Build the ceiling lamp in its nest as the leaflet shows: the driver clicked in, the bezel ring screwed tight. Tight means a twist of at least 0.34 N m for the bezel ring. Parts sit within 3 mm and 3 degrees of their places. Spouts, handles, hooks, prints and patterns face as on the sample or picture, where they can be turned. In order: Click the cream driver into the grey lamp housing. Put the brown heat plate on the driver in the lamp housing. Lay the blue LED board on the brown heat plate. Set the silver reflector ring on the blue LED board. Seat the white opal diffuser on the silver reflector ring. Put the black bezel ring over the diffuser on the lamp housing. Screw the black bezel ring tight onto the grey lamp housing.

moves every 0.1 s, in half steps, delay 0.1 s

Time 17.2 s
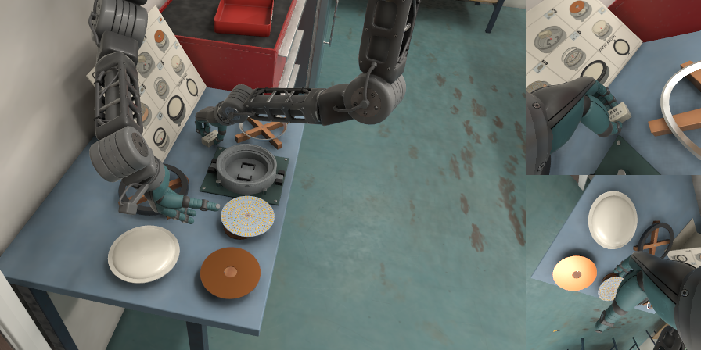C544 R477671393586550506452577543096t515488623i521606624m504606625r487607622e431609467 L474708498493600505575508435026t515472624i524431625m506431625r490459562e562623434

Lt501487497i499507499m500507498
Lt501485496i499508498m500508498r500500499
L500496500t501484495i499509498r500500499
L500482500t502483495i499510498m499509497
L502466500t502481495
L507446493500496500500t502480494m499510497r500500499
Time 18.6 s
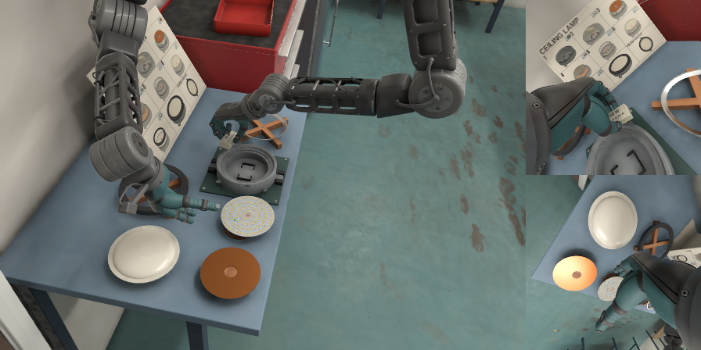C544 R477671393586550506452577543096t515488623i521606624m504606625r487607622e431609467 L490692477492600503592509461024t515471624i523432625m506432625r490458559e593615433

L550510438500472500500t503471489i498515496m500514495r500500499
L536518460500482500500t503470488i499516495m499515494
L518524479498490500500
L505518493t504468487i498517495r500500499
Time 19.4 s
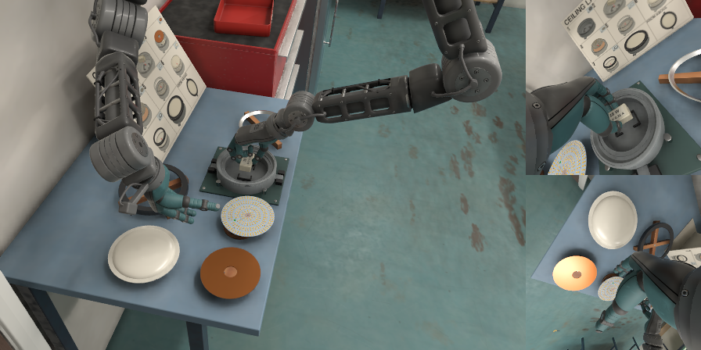C544 R477671393586550506452577543096t515488623i521606624m504606625r487607622e431609467 L501696464492600501598508481024t515471624i523432625m507432625r490458558e605608437

Lt504464483i498520493m499518492r500499499
L498506500500502498500
L498518500501504494500t505463482i497521493m499519492
L496524499501502492500t505462481m500520491
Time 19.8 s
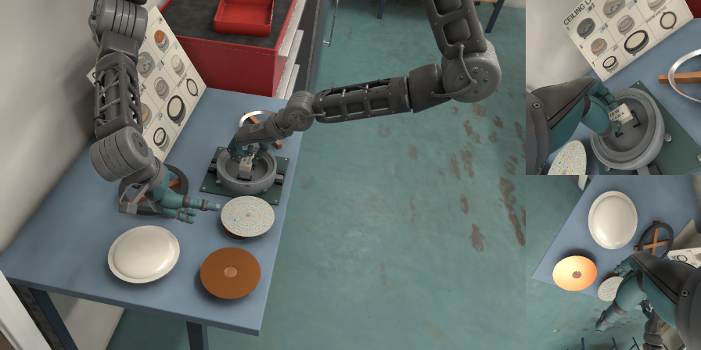C544 R477671393586550506452577543096t515488623i521606624m504606625r487607622e431609467 L501697464493600501598507480024t515470624i524432625m506432625r490457557e603609435

L498522500t505461480i497522492
L500520502
L502518502
L500516500
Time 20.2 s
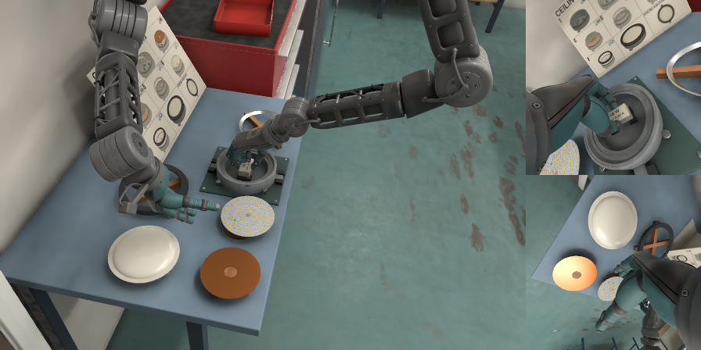C544 R477671393586550506452577543096t515488623i521606624m504606625r487607622e431609467 L501702464496600502598504480023t516470624i523432625m507432625r490457557e601611436

L500516500
L500518500
L500524500
L502526500
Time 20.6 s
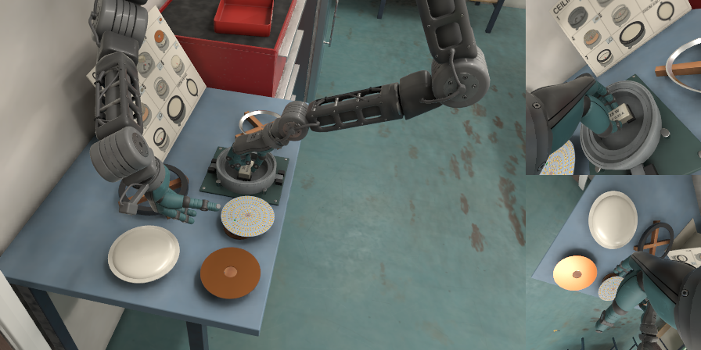C544 R477671393586550506452577543096t515488623i521606624m504606625r487607622e431609467 L500704464495600502598505480023t515471624i523433625m507432624r490457557e600611436

hold
L502520500
L502510500
L502502500
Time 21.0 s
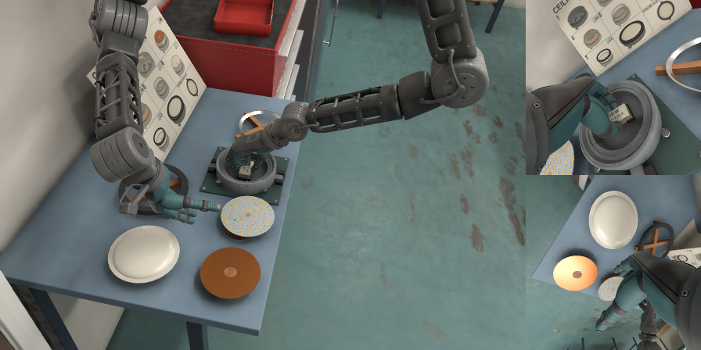C544 R477671393586550506452577543096t515488623i521606624m504606625r487607622e431609467 L500704464496600502598505480023t515471623i523433624m507433624r490457557e600611436

L502496500
L502492500
hold
hold
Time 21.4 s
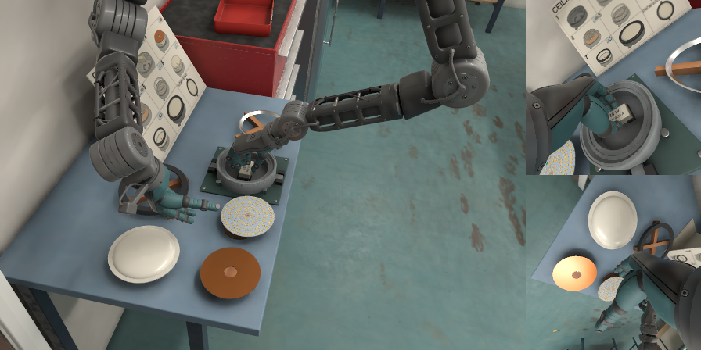C544 R477671393586550506452577543096t515488623i521606624m504606625r487607622e431609467 L501703464496600502598504480024t515471623i523433625m507432624r490457557e601611436

hold
L500500500t502478492i499511497m499510496
L500502500t500501500i500501500m500501500
Lt500502500i500498500m500498500
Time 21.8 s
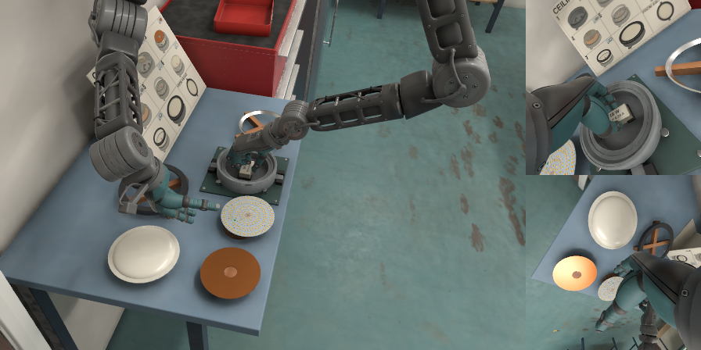C544 R477670393586550506452577543096t515488623i521606624m504606625r487607622e431609467 L501704464496600502598504480024t515472623i524432625m507432624r490457557e601611436

Lt500503500i500496500m500496500
L500488500t500511500i500489500m500489500r500501502
L500476500t500518500i500485500m500486500r500501505
L500464500t500514500i500491500m499490500r500502506
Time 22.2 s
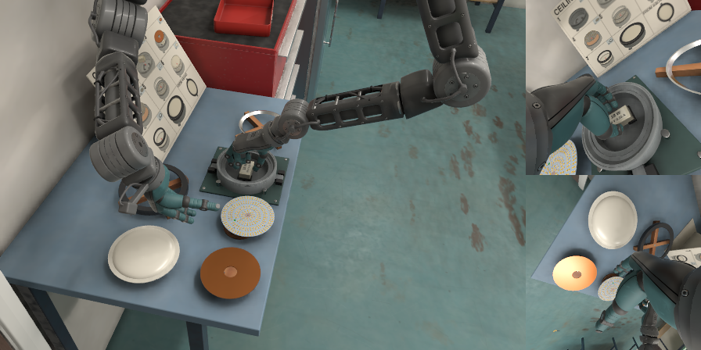C544 R477670393586550506452577543096t515488623i521606624m504606625r487607622e431609467 L500701464496600502598505480048t515484624i524421625m507421625r490458559e602610435

L502454500t500506500r500502506
L502442498r500501504
L500438498
L500450500r500500501
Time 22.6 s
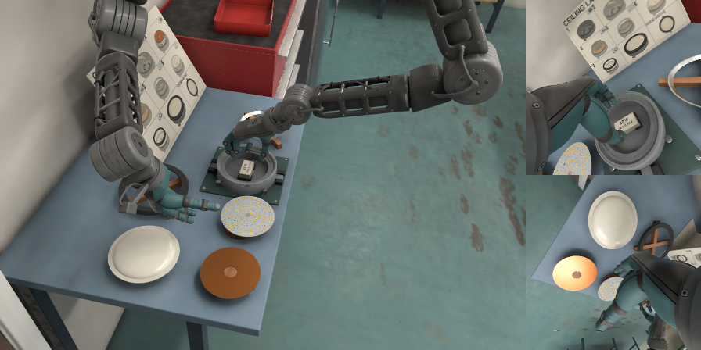C544 R477671393586550506452577543096t515488623i521606624m504606625r487607622e431609467 L501691464496600502598505480058t515490624i524418625m506417625r490460565e605608434

L500464500r500500501
L500482500
hold
hold
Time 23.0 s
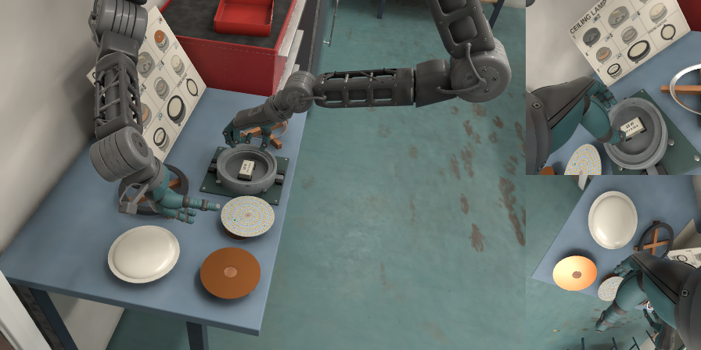C544 R477671393586550506452577543096t515488623i521606624m504606625r487607622e431609467 L501684464496600502598505480058t515490624i524418625m506417625r490460566e607606433

hold
Li500499500
L500500500t510495501i501488500m500496502r500501501
Lt536475497i504470495m500476502r500503516
Lt551451482i508451480m500451493r496476547
Lt538432464i509454473m499444481r490425547
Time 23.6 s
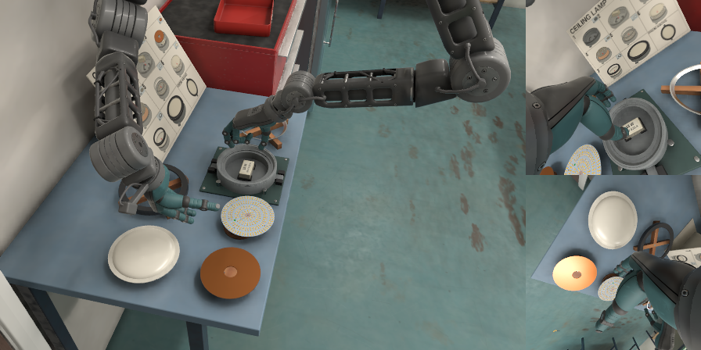C544 R477671393586550506452577543096t515488623i521606624m504606625r487607622e431609467 L501684464496600502598505480063t541476624i526395623m506400628r490463577e607606433

Lt516447467m499454472r488397511
Lt501471480i503486485r492422482
Lt501490491m500490488
Lt499496497m500497496r499488487
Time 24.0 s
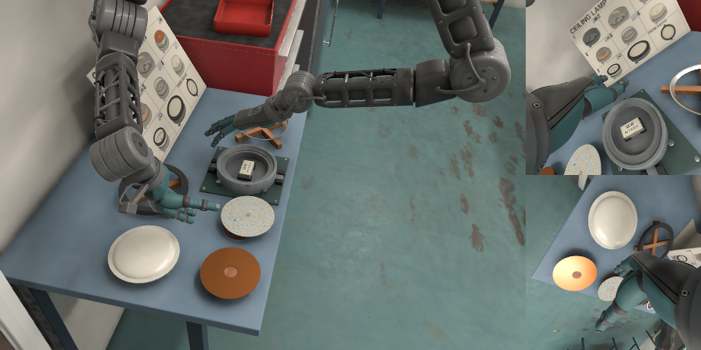C544 R477671393586550506452577543096t515488623i521606624m504606625r487607622e431609467 L501684464496600502598505480050t570415589i534356595m506345600r478360602e607606433

hold
hold
Rt511509503i502508497m500503500r500501500
Rt541534500i506521489m500517496r499509497
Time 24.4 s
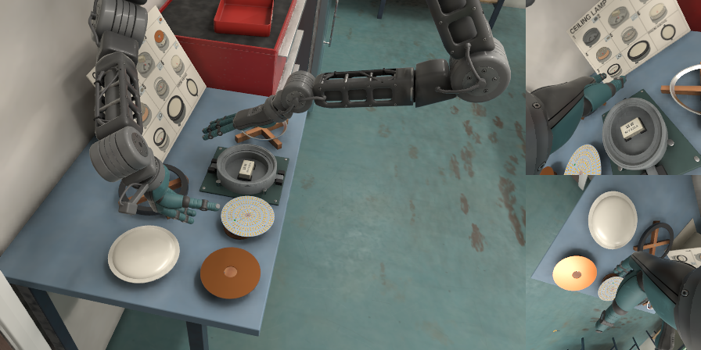C544 R477671393586550506452577543096t515488623i521606624m504606625r487607622e431609467 L501684464496600502598505480049t569413587i534354593m506343597r477352593e607606433

Rt556566483i510533477m501533488r495523489
Rt541582464i510530475m502541477r492533479
Rt515563467i507517483m502532477r491529477
Rt497534480i504508489r494517483
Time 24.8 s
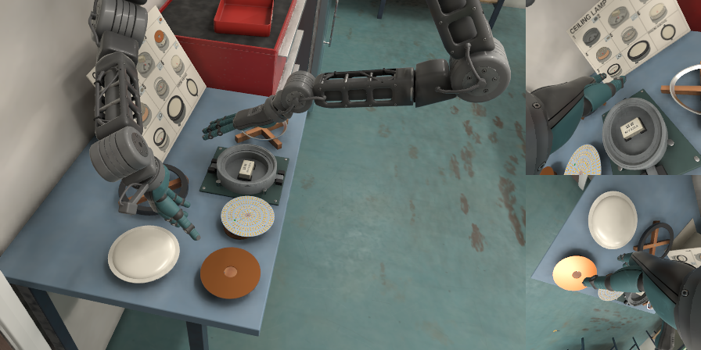C544 R477671393586550506452577543066t576563601i532641600m505647608r481637606e431609467 L501684464496600502598505480049t569413587i534354593m506343597r477352593e607606433

Rt495514491
Rt495507496m500501498
Ri499493508m500496505r501495507 L503500496i499504505m500506507r500505506
R500502498500502500500m500495506 L510496481505492497500
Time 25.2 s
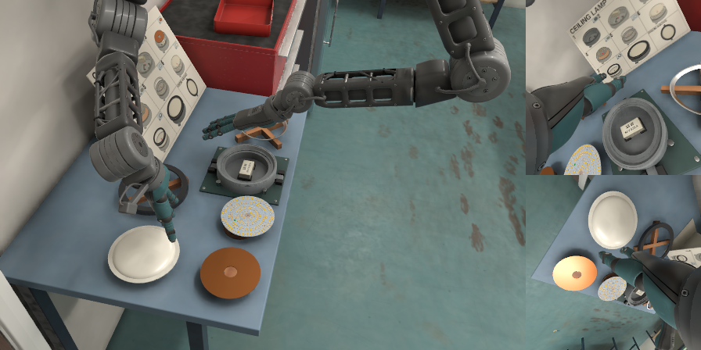C544 R477671393586550506452577543050t571586587i535646593m506657598r477647594e431609467 L501684464496600502598505480049t569413587i534354593m506343597r477352593e607606433

R500504498500506500500m500494507r501496505 L517492463511482494500m500506507e515484476
R503504496500508500500m500495506 L524490448516474491500i500504504m500504505r501505505
R501504496500508500500r500499500 L528490436518470489500i500501501m500501502r500500501
R503506496500508500500 L528488436518468489500t499499500i500503503m500504504r501503503
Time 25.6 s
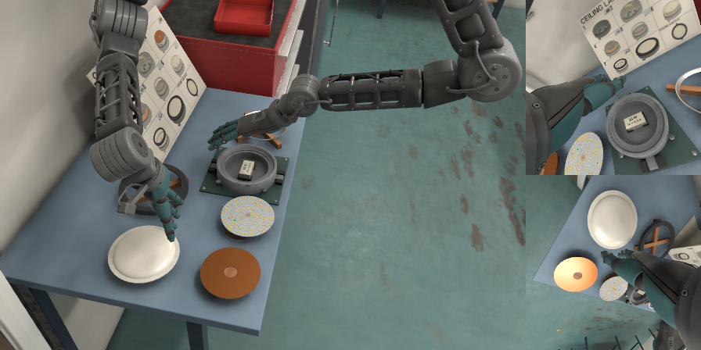C544 R477671392586551503454576545041t569588587i534638602m506650607r478641602e431609467 L505683455500599511600500495043t569413587i534359600m506350607r478359601e612601428

R503506496500508500500 L527488434518468489500t497498499i499507506m500508507r501508507
R503504494500508500500r500502498 L522486435518470489500t496497499i498511510m500512510r502513511
R503504494500508500500r500502498 L520486435517470487500t501501500i500499500m500497497r500499499
R505504495500508500500i499498502m500504496r499506493 L518488436517470487500i501496496
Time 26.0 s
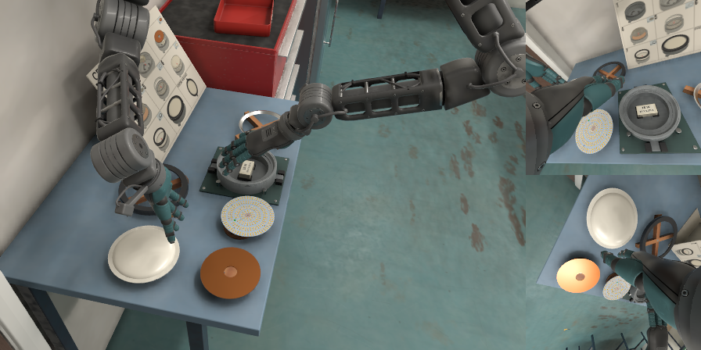C544 R478672391586551497457576548041t569588587i534638602m506649608r478639605e432610468 L511680441504597525598491518032t566410586i532368607m506360615r479368609e615595422

R505504495500508500500t499501500i499496504m500501498r499503496 L516488438517468487500
R505504493500508500500t498502499i499492507m500496503r500499501 L514486437517468487500m500498498
R505504495500508500500t496503499i498487510m500490508r501493506 L511486439517470485500
R505506495500508500500i498485510m500491507r501492506 L509488441517470485500
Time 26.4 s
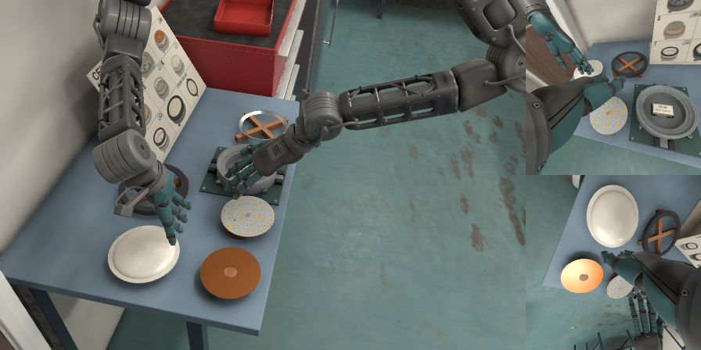C544 R479673390586551492460576550034t567589586i532632608m506645612r478638605e433611468 L514677428506592538589478539040t568412586i533362602m506352608r478361603e616592417

R505504495500508500500t502498501i501509493m500506493r500504496 L507488440517470485500
R505504495500508500500 L504488444515470485500
R505504495500508500500 L502488445515470485500
R505504495500508500500r499503496 L502490447515470485500
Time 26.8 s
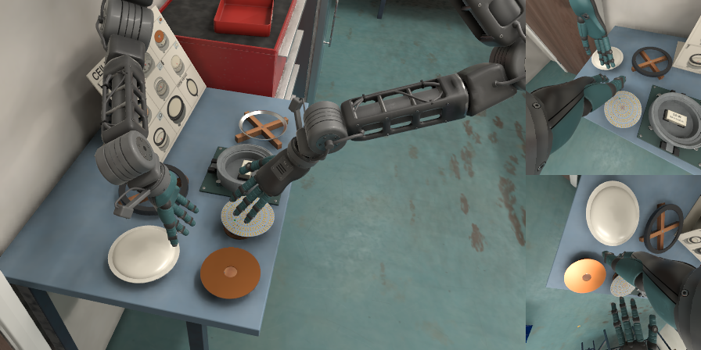C544 R480674388585551487463576553037t568588587i533637604m506644612r479637606e434611469 L515674416506586551575462554040t569412586i533362602m506352608r478361603e615591413

R505504495500508500500 L500490447515470485500
R505504495500508500500 L499492451517470485500
R503504494500506500500r500503496 L497492453517470485500
R505504495500506500500 L494492454515470483500
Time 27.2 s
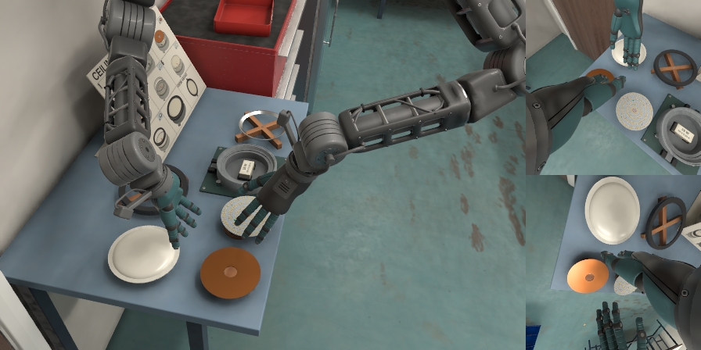C544 R481675387584551482466576555039t568588587i533638603m506645611r478636607e435612469 L515671405502578562556447564040t569412586i533362602m506352608r478361603e612593410

R505504495500508500500 L492494456514470482500
R503504494500508500500 L492496458515470483500
R505504495500506500500 L493498460515470485500
R505504495500506500500 L491498462513470484500
